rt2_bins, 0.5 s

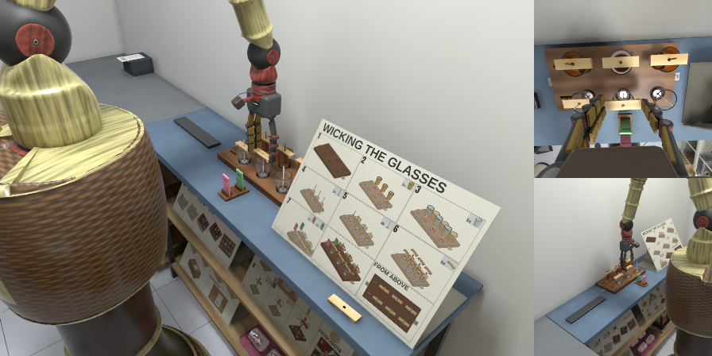R 495 -153 103, 0 0 -100, -27 -96 0, 71. Camera -273 -730 666, 66 49 -57, 60 -80 1

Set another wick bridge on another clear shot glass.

0 129 128 115 128 128 128 87
